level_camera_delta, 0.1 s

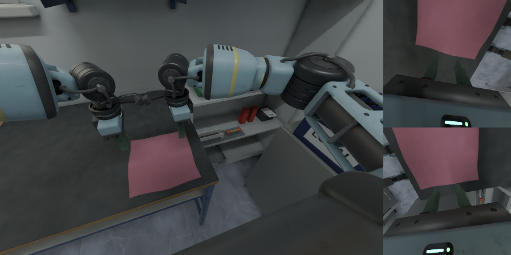R -42 355 340, 0 100 -1, -31 1 95, 38. L -220 354 287, -1 100 -1, 31 -1 -95, 38. Base. Head -18 45. Camera 486, 0 71 71, 100 0 0

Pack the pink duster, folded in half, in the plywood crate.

R504533496500501500500 L503533497500501500496 B500500500
